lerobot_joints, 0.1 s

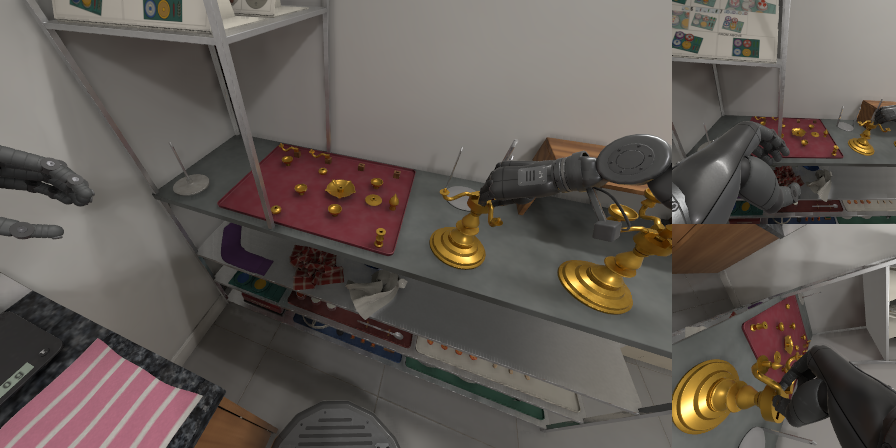R joints 89 78 -84 102 110 -49 -72, 497 -349 198, 52 -10 -85, 20 98 1, 0, tips 15 36 124, 16 56 125, 7 45 63, -10 43 56, -22 42 51. L joints 81 113 -58 125 140 -51 13, 301 318 365, 8 -70 -71, -98 10 -20, 40, tips 15 -20 124, 21 -74 125, 4 -74 125, -12 -75 122, -27 -77 109. Torso joints 324. Base. Head -1 45. Camera 81 -1 566, 69 -1 -72, -1 -100 0
{"right_j1.pos": 89.0, "right_j2.pos": 77.9, "right_j3.pos": -84.4, "right_j4.pos": 101.7, "right_j5.pos": 109.9, "right_j6.pos": -49.4, "right_j7.pos": -72.4, "right_grip.pos": 0, "right_thumb_x.pos": 15.0, "right_thumb_y.pos": 35.9, "right_thumb_z.pos": 123.6, "right_index_x.pos": 16.1, "right_index_y.pos": 56.3, "right_index_z.pos": 124.8, "right_middle_x.pos": 6.5, "right_middle_y.pos": 44.7, "right_middle_z.pos": 62.9, "right_ring_x.pos": -10.4, "right_ring_y.pos": 43.3, "right_ring_z.pos": 55.7, "right_little_x.pos": -22.2, "right_little_y.pos": 42.1, "right_little_z.pos": 50.7, "left_j1.pos": 81.5, "left_j2.pos": 113.4, "left_j3.pos": -58.3, "left_j4.pos": 124.8, "left_j5.pos": 139.9, "left_j6.pos": -51.3, "left_j7.pos": 12.8, "left_grip.pos": 41, "left_thumb_x.pos": 15.2, "left_thumb_y.pos": -19.7, "left_thumb_z.pos": 124.0, "left_index_x.pos": 21.0, "left_index_y.pos": -74.3, "left_index_z.pos": 125.1, "left_middle_x.pos": 4.1, "left_middle_y.pos": -74.2, "left_middle_z.pos": 125.0, "left_ring_x.pos": -12.4, "left_ring_y.pos": -74.9, "left_ring_z.pos": 121.6, "left_little_x.pos": -27.5, "left_little_y.pos": -76.7, "left_little_z.pos": 108.9, "t1.pos": 323.5, "forward.pos": 0.0, "left.pos": 0.0, "turn_left.pos": 0.0, "pan.pos": -0.8, "tilt.pos": 45.0}

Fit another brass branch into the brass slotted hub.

{"right_j1.pos": 89.9, "right_j2.pos": 78.1, "right_j3.pos": -85.3, "right_j4.pos": 105.7, "right_j5.pos": 100.1, "right_j6.pos": -46.5, "right_j7.pos": -58.2, "right_grip.pos": 0, "right_thumb_x.pos": 19.6, "right_thumb_y.pos": 63.9, "right_thumb_z.pos": 110.6, "right_index_x.pos": 21.8, "right_index_y.pos": 29.2, "right_index_z.pos": 110.9, "right_middle_x.pos": 6.5, "right_middle_y.pos": 44.7, "right_middle_z.pos": 62.7, "right_ring_x.pos": -10.8, "right_ring_y.pos": 42.8, "right_ring_z.pos": 55.4, "right_little_x.pos": -21.8, "right_little_y.pos": 42.1, "right_little_z.pos": 50.6, "left_j1.pos": 81.5, "left_j2.pos": 113.4, "left_j3.pos": -58.2, "left_j4.pos": 124.8, "left_j5.pos": 139.9, "left_j6.pos": -51.3, "left_j7.pos": 12.8, "left_grip.pos": 41, "left_thumb_x.pos": 15.3, "left_thumb_y.pos": -19.5, "left_thumb_z.pos": 124.1, "left_index_x.pos": 21.0, "left_index_y.pos": -74.4, "left_index_z.pos": 125.1, "left_middle_x.pos": 4.1, "left_middle_y.pos": -74.3, "left_middle_z.pos": 125.1, "left_ring_x.pos": -12.4, "left_ring_y.pos": -74.6, "left_ring_z.pos": 121.6, "left_little_x.pos": -27.4, "left_little_y.pos": -77.3, "left_little_z.pos": 108.9, "t1.pos": 323.5, "forward.pos": 0.0, "left.pos": 0.0, "turn_left.pos": 0.0, "pan.pos": -0.8, "tilt.pos": 45.0}
